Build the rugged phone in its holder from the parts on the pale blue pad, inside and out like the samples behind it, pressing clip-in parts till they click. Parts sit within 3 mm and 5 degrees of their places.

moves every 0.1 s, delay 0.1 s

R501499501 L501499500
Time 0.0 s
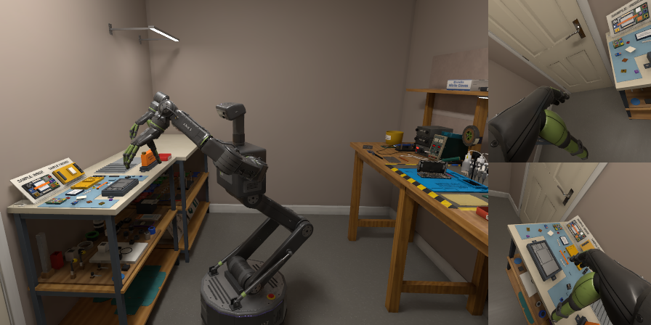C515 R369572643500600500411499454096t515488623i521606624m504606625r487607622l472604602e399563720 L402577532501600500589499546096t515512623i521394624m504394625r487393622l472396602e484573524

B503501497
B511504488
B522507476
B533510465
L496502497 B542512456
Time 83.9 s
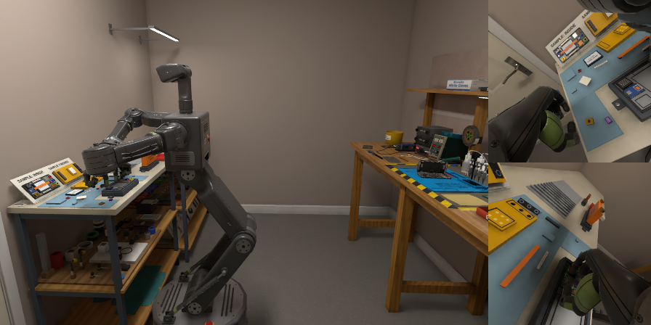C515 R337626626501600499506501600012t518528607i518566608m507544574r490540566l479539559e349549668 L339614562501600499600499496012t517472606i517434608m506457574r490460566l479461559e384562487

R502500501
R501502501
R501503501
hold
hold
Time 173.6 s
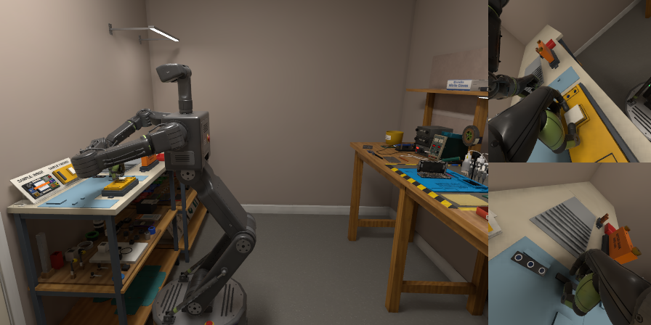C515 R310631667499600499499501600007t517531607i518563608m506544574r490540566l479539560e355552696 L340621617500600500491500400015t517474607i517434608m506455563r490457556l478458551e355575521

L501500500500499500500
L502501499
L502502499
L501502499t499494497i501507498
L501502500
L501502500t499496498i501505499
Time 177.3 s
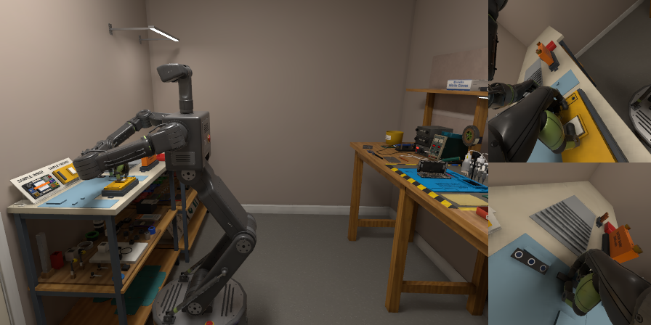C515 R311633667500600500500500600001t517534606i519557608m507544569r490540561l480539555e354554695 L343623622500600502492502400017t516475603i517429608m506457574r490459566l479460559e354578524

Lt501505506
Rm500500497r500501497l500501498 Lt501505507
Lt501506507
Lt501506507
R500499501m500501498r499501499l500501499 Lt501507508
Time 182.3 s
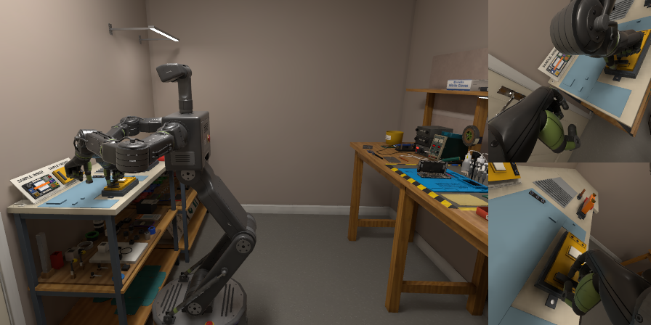C515 R342621596501600500510500599002t518534607i519557608m507545563r490543556l478542551e351557642 L338601540501600500584499445019t517477607i517429608m506457574r490459566l479460559e415557476

R501503501
R501503501e500507499
R501503501e500509499 Le500500500
R501502501t500505498i501495498
Rt500502499i500498499
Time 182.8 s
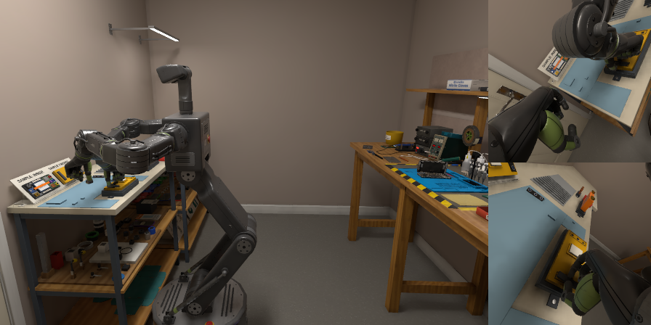C515 R342623596501600500513500599002t518534607i519557608m507545563r490543556l478542551e351560642 L338600540501600500584500445019t517477607i517429608m506457574r490459566l479460559e415558476

Rt500499500i500501500
Rt500496500i499503500
Ri500504500
hold
Rt500501500i500503500m500499505r500499502l500499501
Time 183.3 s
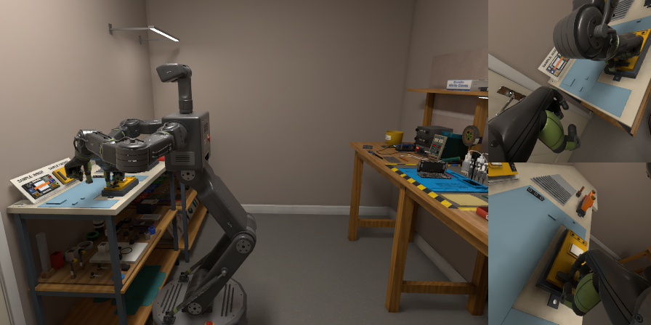C515 R341624596501600500513500599007t518531606i519560608m507545563r490543556l478542551e351560642 L338601540501600500584499445019t517477607i517429608m506457574r490459566l479460559e415557476

R502498501i499502500m500498507r500498506l501498505
R502497501t499502500m500498508r500498504l500499504
R501495501m500500506r500497504l500499503
R501494501m500501504r500498504l500500502
Rm500500502
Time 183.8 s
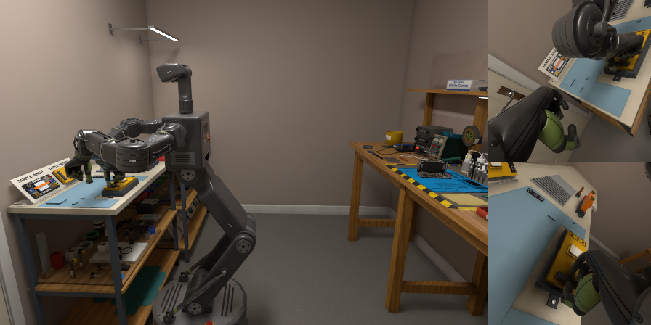C515 R342623596501600500513500599005t518532606i518562608m507543571r490541561l478540555e351560642 L338601540501600500584499445019t517477607i517429608m506457574r490459566l479460559e415557476

Rm500500502
Rr500500502l500500502
Rr500501501
Rr500501501
Rr500501501l501500501
R501499503
R501498509502500500500e499494501
R501497514503500500500l500499501e499492504
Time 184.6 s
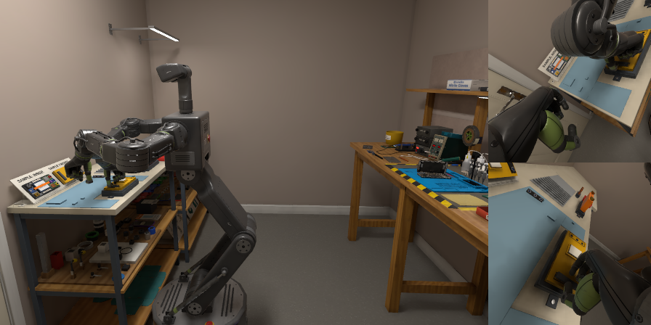C515 R342622596501600500513500599006t517532607i518562608m507543574r490540566l479540559e351559642 L338601540501600500584499445019t517477607i517429608m506457574r490459566l479460559e415557476

R501498511
R501501505
R501504501
R501505500
R501505500
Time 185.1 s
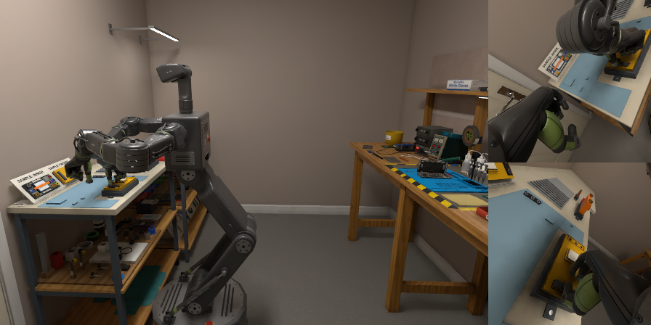C515 R342622600501600503513497599005t517533606i518562608m507543574r490540566l479539559e351557644 L338601540501600500583499445019t517477607i517429608m506457574r490459566l479460559e415557476

R501507500t500498501e501508496
R501508500501500500500t500497502e502511498
R501509501t501496504 Le500500500
R501511501t501495505
R502512501t501494507
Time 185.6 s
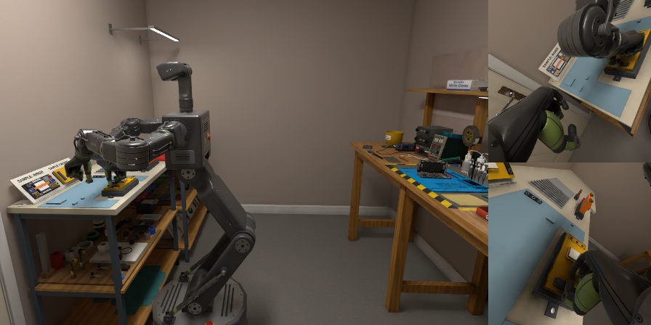C515 R341623599500600503513497599003t517535602i518562608m507543574r490540566l479539559e351560644 L338600540501600500584500445019t517477607i517429608m506457574r490459566l479460559e415556476

R502512502t501493508
Rt501491509
Rt501490510
Rt501489510
Rt501488511
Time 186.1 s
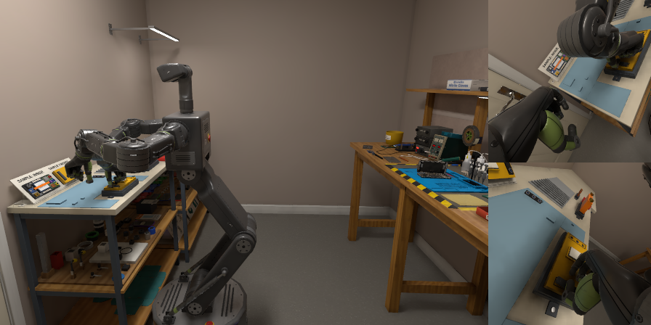C515 R341624599500600503513498599002t517536601i518562608m507543574r490540566l479539559e351560644 L339601540501600500584500445019t517477607i517429608m506457574r490459566l479460559e414557476

R501513502t501487511
R501513502t501487511
R501509503t501486511
R502504504e500499497
R501500503t501486509e500493498 Le501500500
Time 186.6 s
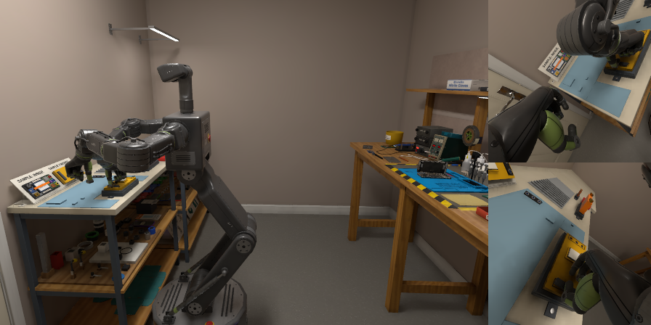C515 R342623600500600502513498599004t517534605i518562608m507543574r490540566l479539559e351560644 L339601540501600500584500445019t517477607i517429608m506457574r490459566l479460559e415557476

R501497500e501493496
R500498492499499500500
R500502487497497500500t501494502e503506491
R501503490t501495501e502508493
R501503497499499500500t500504497e501506496
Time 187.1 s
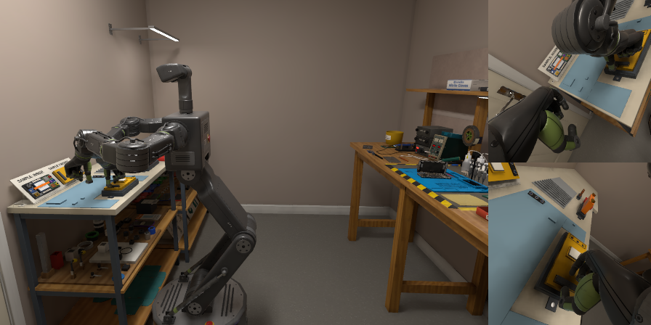C515 R341622597500600500511500599014t518524612i518562608m507543574r490540566l479539559e351558643 L338601540501600500584499445019t517477607i517429608m506457574r490459566l479460559e415557476

R501502501t499509495e500504498
R501502502t499509495 Le500499500
hold
hold
hold
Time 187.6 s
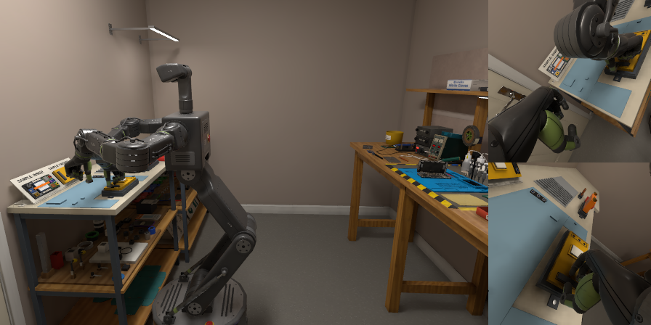C515 R341623596501600500510500599006t518532607i518562608m507543574r490540566l479539559e351559642 L338600540501600500584499445019t517477607i517429608m506457574r490459566l479460559e415557476

Rt500502500i501495500
hold
Rt500502500i501495500
Rt500503500i500495500
Rt500498500i500495500
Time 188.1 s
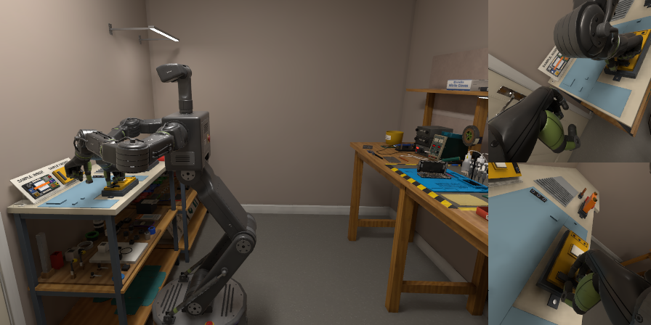C515 R341623596501600500510500600002t518534607i519558608m507543574r490540566l479539559e351559642 L338601540501600500584499445019t517477607i517429608m506457574r490459566l479460559e415557476

Rt500500499i500499499
Rt501503497i501497497m500500498r500500498l500501499
Rm500500497r500500497l501500497
Rt500505498i501496498
R502499501500497500500t500505498i501494498m500500497r500500497l501501497
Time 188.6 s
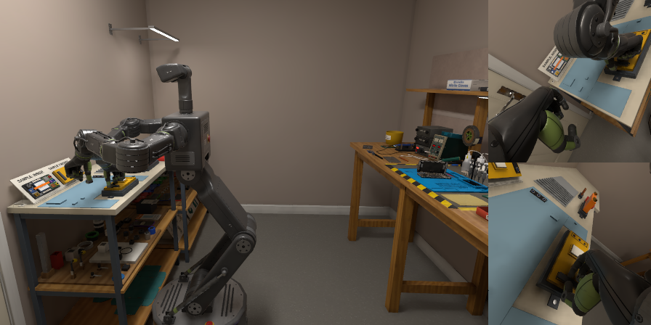C515 R341623596501600500510500600001t518534606i519557608m507543572r490540564l479539558e351559642 L338601540501600500584499445019t517477607i517429608m506457574r490459566l479460559e415557476

R502499501500495500500t500506497i501494497m500500497r500500497l501500497
Rt500507497i501493497m500500497
Rt500505498i500495498l500500499
Rt500502499i500498499m500500501r500500501l500500501
Rt500499500i500501500m500500502
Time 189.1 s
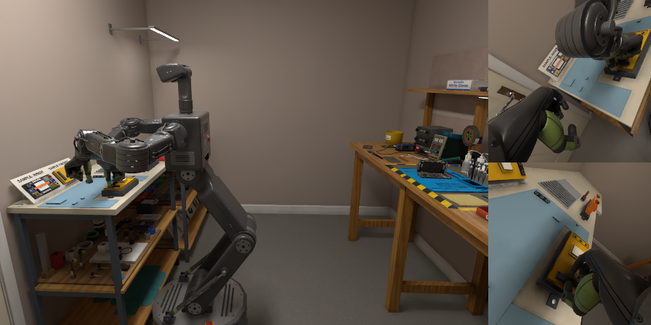C515 R341623596501600500506500600001t518534607i518556608m507543568r490540561l479539554e351559642 L338601540501600500584499445019t517477607i517429608m506457574r490459566l479460559e415557476

Rt500496501i500503500
Ri500504500
Rt500498500i500505500m500500501r500500501l500500501
Rt500501499m500500502r500500502l500500502
Rm500500503
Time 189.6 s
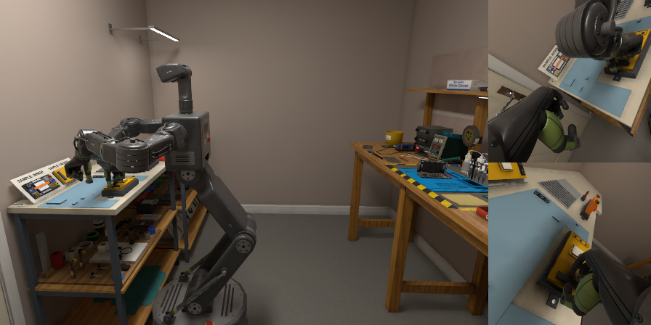C515 R341623596501600500506500600007t518530607i519561608m507543571r491540562l479539556e351559642 L338601540501600500584499445019t517477607i517429608m506457574r490459566l479460559e415557476

Ri499500500r500500502l500500502
Rr500500502l500500502
R501498501m499500501
hold
hold
hold
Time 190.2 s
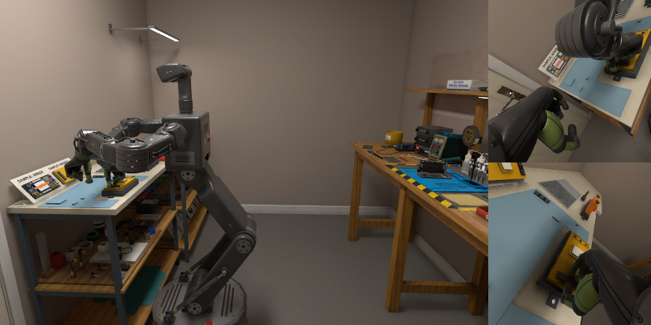C515 R341623596501600500506500600006t518532606i518562608m506543574r491540565l479539559e351559642 L338601540501600500584499445019t517477607i517429608m506457574r490459566l479460559e415557476

R501497501
R501495502
R501495508502500500500
R502496514504500500500
R502498511
R501501505
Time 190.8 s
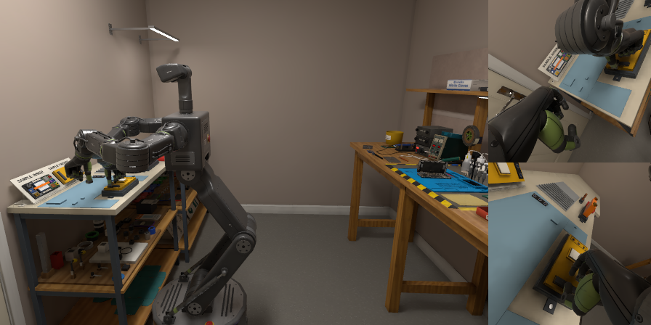C515 R341622599501600503506497600006t518532606i518562608m506543574r491540565l479539559e351558644 L338601540501600500584499445019t517477607i517429608m506457574r490459566l479460559e415557476

R501504501
R501505500
R501505500
R501506500
R501508501t500499503
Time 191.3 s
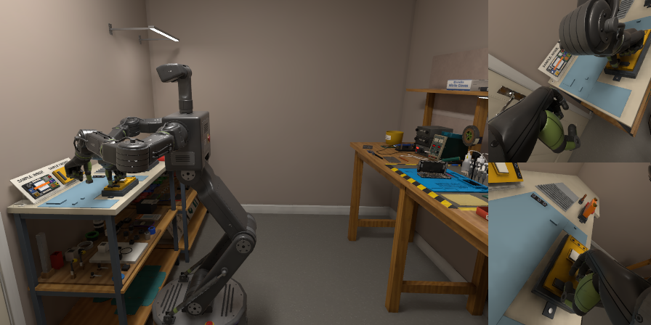C515 R341623600501600503506497600005t518533605i518562608m506543574r491540565l479539559e351558644 L338601540501600500584499445019t517477607i517429608m506457574r490459566l479460559e415557476

R501509501t500498504
R501511501t500497504
R502512501t500496505
Rt500494507
R502511503t500492509
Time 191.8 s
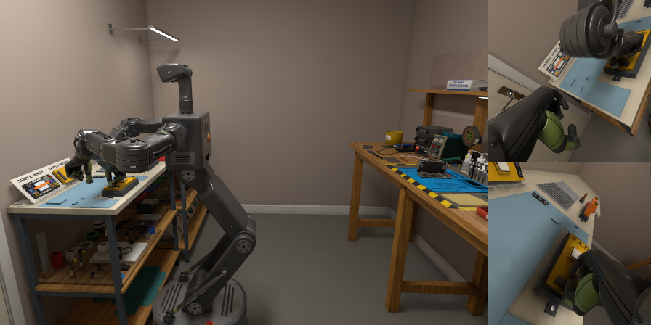C515 R341624599500600502506498600001t517536601i518562608m506543574r491540565l479539559e351559643 L338601540501600500584499445019t517477607i517429608m506457574r490459566l479460559e414557476

Rt500491510
Rt500490510
Rt500489511
Rt500489511
R502511502t500488511
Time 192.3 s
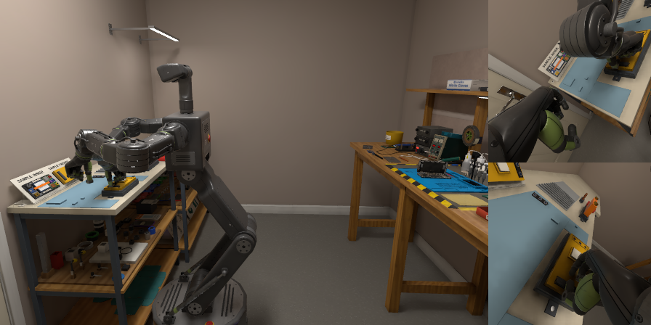C515 R341624599500600502506498600002t517536602i518562608m506543574r491540565l479539559e351559643 L339601540501600500584499445019t517477607i517429608m506457574r490459566l479460559e414557476

R502507503t500487511
R502503504t501487510
R502499504t500487509
R501496503t501485506i500503499
R497493505501499500500
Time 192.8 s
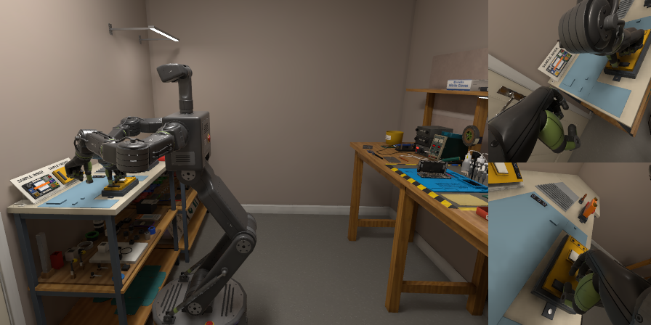C515 R341622600500600502506498600007t518531609i518562608m506543574r491540565l479539559e351558645 L338601540501600500583499445019t517477607i517429608m506457574r490459566l479460559e414557476

R492490511502499500500t501489502e499489503
R482489524503499500500t500499498e498484514
R473490536503498500500t499508495
R467492543504498500500t499510494
R463493546504498501500
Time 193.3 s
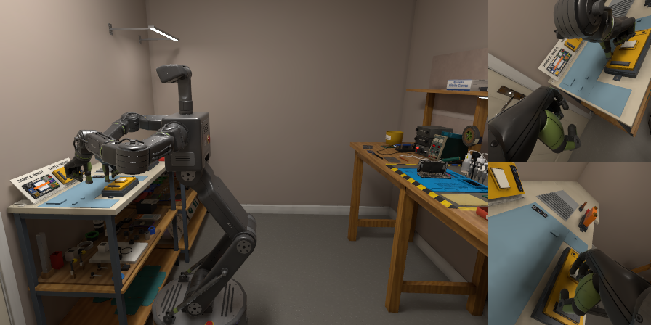C515 R333618610501600506503494600018t518521611i518565607m506543574r491540565l479539559e349552651 L338601540501600500584499445019t517477607i517429608m506457574r490459566l479460559e415558476

R462498547504497501500t500504498
R463500547505497500500
R463502547505498500500
R463503547505498501500
R463506547504497501500
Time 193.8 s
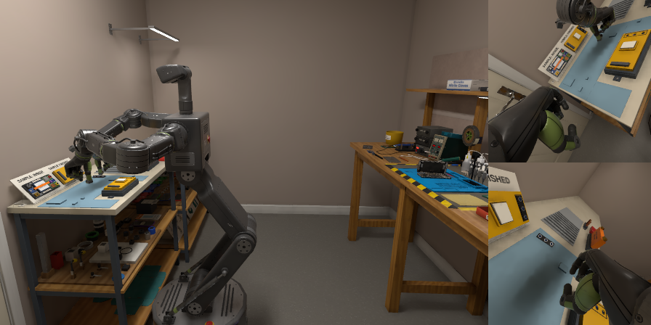C515 R312617635500599514499486599010t517529607i518565607m506543574r491540565l479539559e349549665 L338601540501600500584499445019t517477607i517429608m506457574r490459566l479460559e415558476

R464509546504497500500
R465514544504498500500
R468518541504498501500
R477520530503498501500
R486519518502498501500
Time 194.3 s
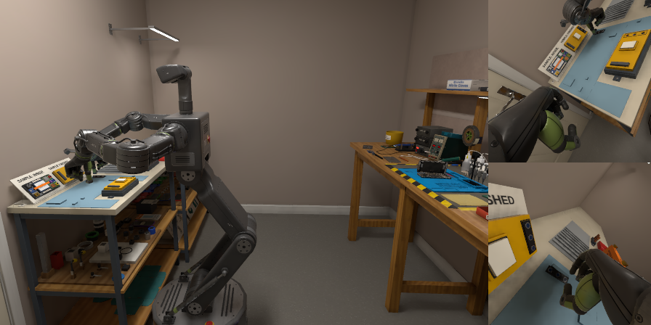C515 R292623659500598522495478597010t517529607i518565607m506543574r491540565l479539559e348555670 L338601540501600500584499445019t517477607i517429608m506457574r490459566l479460559e415558476

R494514507
R499508502
R501503500
hold
hold
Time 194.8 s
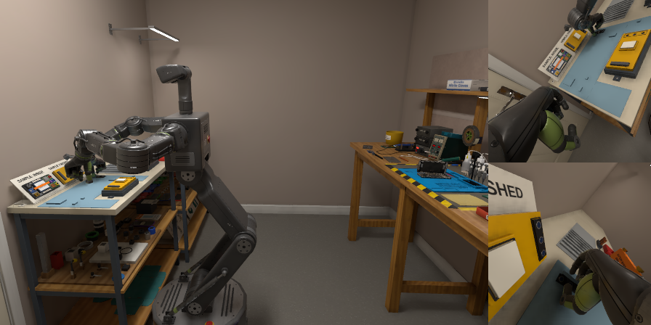C515 R287630664499597524493476597010t517529607i518565607m506543574r491540565l479539559e348560669 L338601540501600500584499445019t517477607i517429608m506457574r490459566l479460559e415558476

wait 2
R502503501
R503506501500501500500
R502506502
R501504502
hold
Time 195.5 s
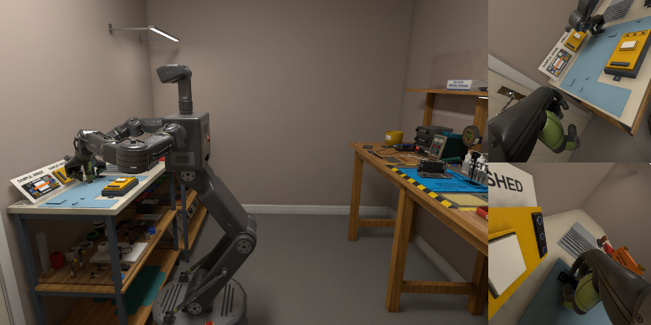C515 R288632664499597524494476597010t517529607i518565607m506543574r491540565l479539559e348562668 L338601540501600500584499445019t517477607i517429608m506457574r490459566l479460559e415558476

hold
Rt500503500i500496501
hold
R502502501t500503500i500495500
R502501501t501504500i501494500
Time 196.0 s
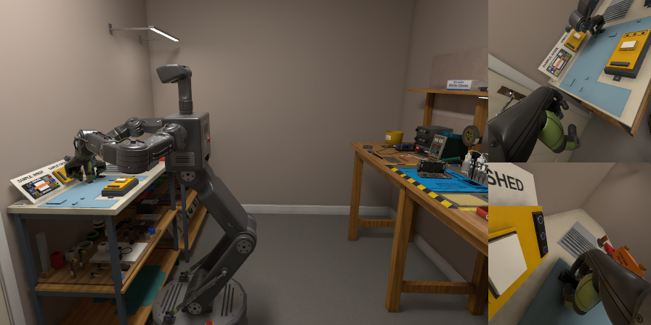C515 R288633664499597523494477597007t517530607i518562608m506543574r491540565l479539559e348562668 L338601540501600500584499445019t517477607i517429608m506457574r490459566l479460559e415558476

hold
Ri500499500
Rt500501498i500498498
Rt500504497i500496497m500500498r499501498l500500498
R501501501t501506496i501494497m501500497r500500497
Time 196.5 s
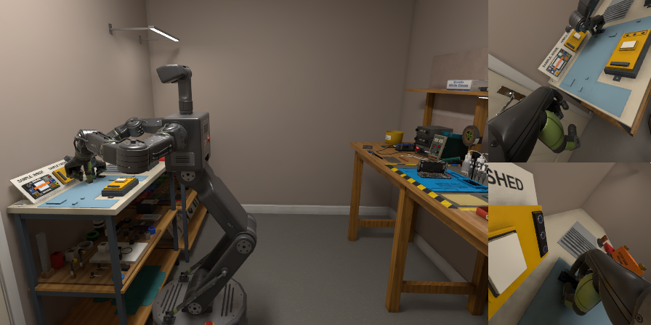C515 R288633664499597523494477597005t517531607i518559608m506543574r491540565l479539559e348562668 L338601540501600500584499445019t517477607i517429608m506457574r490459566l479460559e415558476

Rt501506497l501500497
Rt501507497i501494498m500500497r500500497
Rm500500497r500500497l501501498
Rm500500497l501501498
Rm500500497r500500497l500500498
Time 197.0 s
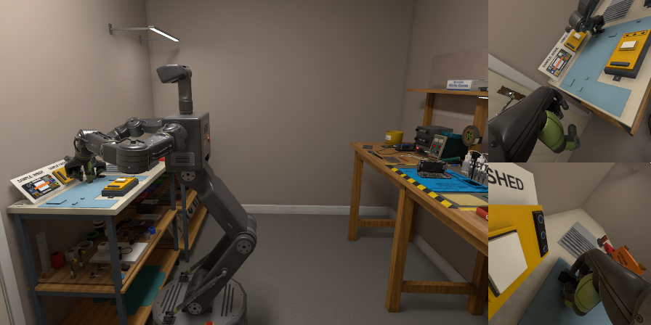C515 R288633664499597523494477597004t517532607i518558607m506543569r490540561l479539556e348562668 L338601540501600500584499445019t517477607i517429608m506457574r490459566l479460559e415558476

R501499502m500500497l500500498
R501496502
R501494501t501507495m500500497r500501498l500501498
R502491500
R505485499
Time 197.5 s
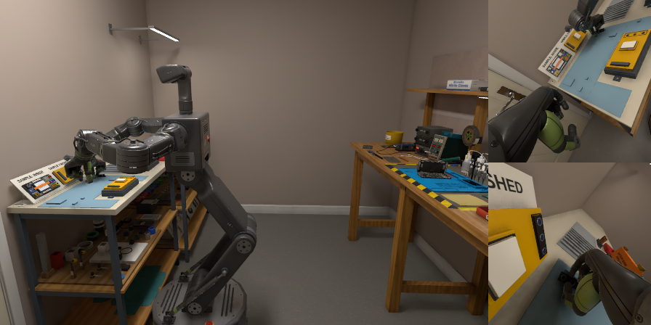C515 R288631664499597524494476597004t518532608i519558607m507543565r491540558l479540552e348561668 L338601540501600500584499445019t517477607i517429608m506457574r490459566l479460559e415558476

R510480496499500500500i501495499m500501499r499501499l500501499
R523477488497501501500
R538477480495503501500
R548480473493503500500m500501499r500501499
R553485470493503499500e503483511
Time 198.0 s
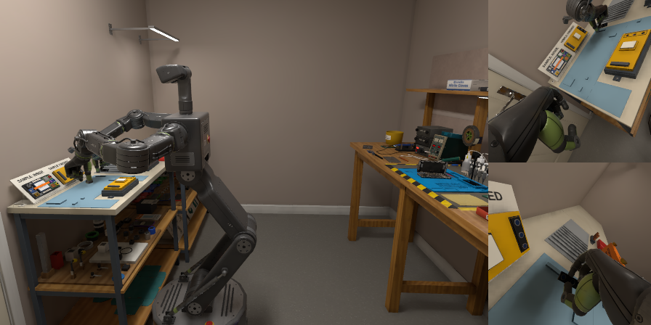C515 R300621657498598518497482598004t518532607i519558608m507544563r490542557l478542551e349552675 L338601540501600500584499445019t517477607i517429608m506457574r490459566l479460559e415558476

R556491469493504499500e502485504
R556495468492504499500e502483498
R556500468492503499500e502484494
R554502470493503499500
R544506476494503499500
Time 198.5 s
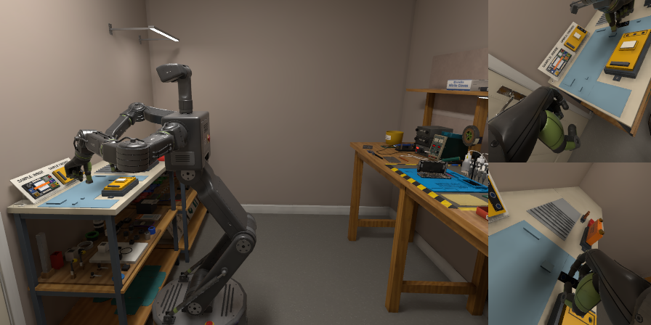C515 R327618641499600506501494600005t518532607i519558608m506545562r490542556l478542551e351542677 L338601540501600500584499445019t517477607i517429608m506457574r490459566l479460559e415557476

R530508484495502499500
R517508491
R508506497499501499500
hold
R501500500
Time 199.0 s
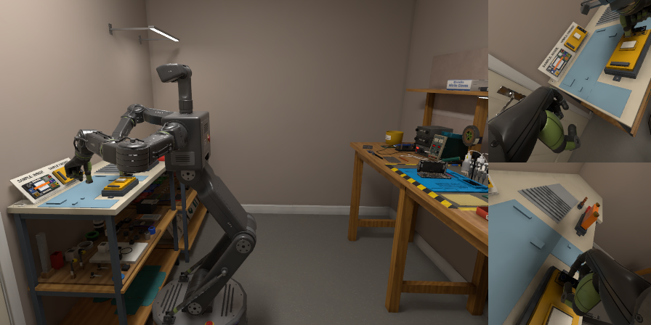C515 R341621633500600500505500600005t518532607i519558608m506545562r490542556l478542551e350544675 L338601540501600500584499445019t517477607i517429608m506457574r490459566l479460559e415557476

hold
hold
hold
R502500500500505500500
R503500499500509500500
R502501500500506500500
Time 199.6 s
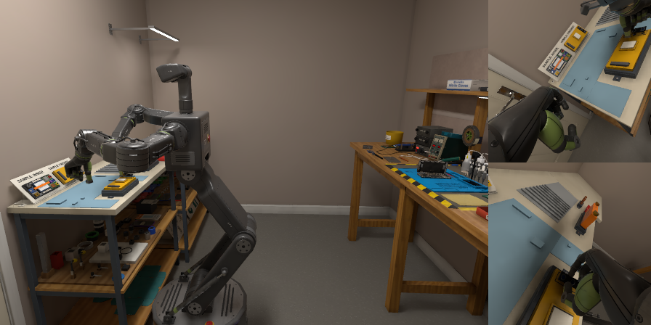C515 R341622633500600500508500600005t518532607i519558608m506545562r490542556l478542551e350544674 L338601540501600500584499445019t517477607i517429608m506457574r490459566l479460559e415557476

R501502501
R501503501
R501503501
R501503501
R501502501t500505496i500496499r500501500
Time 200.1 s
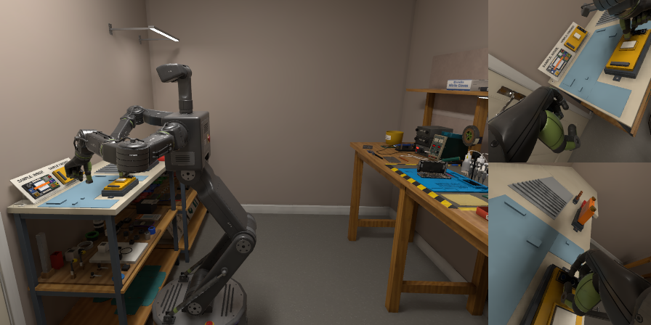C515 R341623632500600500513500599005t518532607i519558608m506545562r490542556l478542551e349546674 L338601540501600500584499445019t517477607i517429608m506457574r490459566l479460559e415557476

Rt500502499i500499500
Rt500498500i500500499r500499500
Rt500496501i500502499r500499500
Rt500494500i500504499
Rt500495501
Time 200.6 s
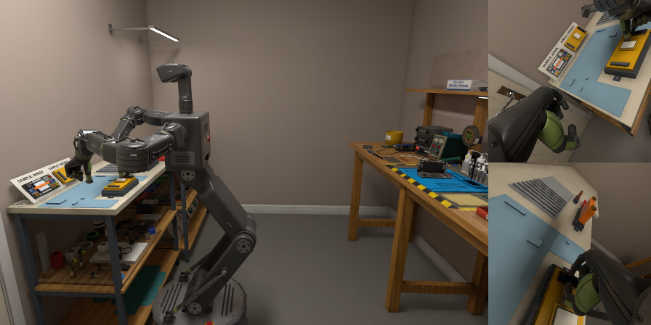C515 R341624632500600500513500599006t517532607i518560608m506545562r490542556l478542551e349546674 L338601540501600500584499445019t517477607i517429608m506457574r490459566l479460559e415557476

Rt500499500i500503500m500499502r500500502l500499501
Rm500499504
Rl500499501
R501499501r500500502l500500502
R501497501
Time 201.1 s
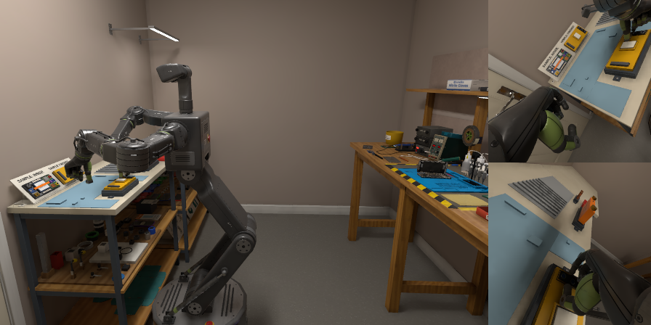C515 R341624632500600500513500599011t518528607i518564608m506544565r490542558l478541552e349546674 L338601540501600500584499445019t517477607i517429608m506457574r490459566l479460559e415557476

R501496501
R501495501m500500503r500500502l500500502
Rt500500499i499500500m500499505r500499504l500500502
Rm500500506r500499505
Rm500500505r500498503l500500502
